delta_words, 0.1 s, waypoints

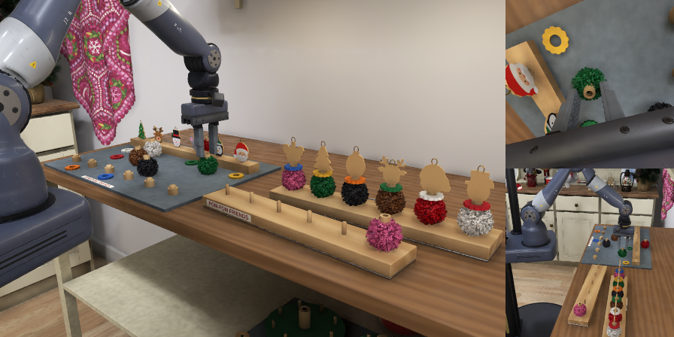R -122 279 1088, -1 100 0, -71 -1 -70, 30. Base. Camera 348, -1 29 96, 100 3 0

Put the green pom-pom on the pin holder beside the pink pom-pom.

R down 2 away 1 tipaway 1 B500500500
